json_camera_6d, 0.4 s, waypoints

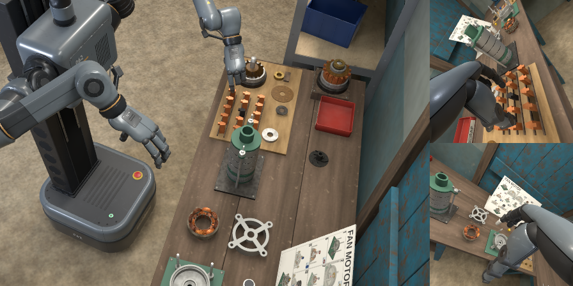R -178 7 1180, -5 60 80, 91 36 -20, 96, tips 17 -13 122, 29 106 123, 6 107 125, -18 107 121. L 67 -215 1657, 12 60 79, -13 -78 61, 39, tips 17 -6 124, 27 -80 125, 6 -44 75, -13 -41 67. Base. Camera 2143, 5 -60 -80
{"right": {"position": [-0.178, 0.007, 1.180], "rotation": [0.409, -0.718, 0.563, 0.911, 0.358, -0.205], "gripper": 0.096, "thumb": [0.017, -0.013, 0.122], "index": [0.029, 0.106, 0.123], "middle": [0.006, 0.107, 0.125], "ring": [-0.018, 0.107, 0.121]}, "left": {"position": [0.067, -0.215, 1.657], "rotation": [-0.984, 0.179, 0.014, -0.133, -0.780, 0.611], "gripper": 0.039, "thumb": [0.017, -0.006, 0.124], "index": [0.027, -0.080, 0.125], "middle": [0.006, -0.044, 0.075], "ring": [-0.013, -0.041, 0.067]}, "base": [0.000, 0.000, 0.000]}

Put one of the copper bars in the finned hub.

{"right": {"position": [-0.178, 0.008, 1.180], "rotation": [0.408, -0.718, 0.563, 0.911, 0.358, -0.204], "gripper": 0.096, "thumb": [0.017, -0.013, 0.122], "index": [0.029, 0.106, 0.124], "middle": [0.006, 0.107, 0.125], "ring": [-0.018, 0.107, 0.121]}, "left": {"position": [0.064, -0.185, 1.698], "rotation": [-0.979, 0.105, 0.173, 0.030, -0.770, 0.638], "gripper": 0.022, "thumb": [0.017, -0.020, 0.124], "index": [0.026, -0.069, 0.125], "middle": [0.006, -0.044, 0.075], "ring": [-0.013, -0.041, 0.066]}, "base": [0.000, 0.000, 0.000]}
